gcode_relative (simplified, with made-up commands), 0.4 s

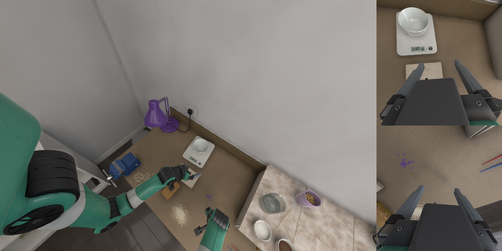R 333 39 62, 0 0 -100, 0 -100 0, 80. L 333 293 136, 59 16 -79, 54 -81 24, 80. Base. Camera 225 70 893, 20 58 -79, 94 -33 0

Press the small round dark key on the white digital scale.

T2 G91 G1 X-7.1 Y-2.6 Z1.6 A0.4 B-0.3 C0.0 S80.0
